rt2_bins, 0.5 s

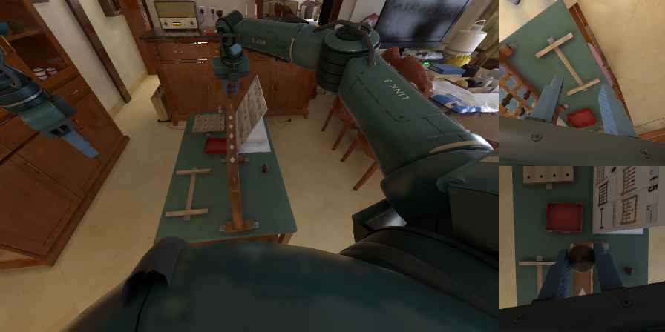R 708 -221 381, 42 -5 -91, -12 -99 0, 29. L 539 208 382, 6 -11 -99, 88 48 0, 44. Base. Head -24 48. Camera 102 -32 650, 61 -27 -74, -40 -91 0

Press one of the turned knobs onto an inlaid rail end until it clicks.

0 131 130 120 128 127 134 220 128 128 128 128 128 128 154 128 128 128 128 128
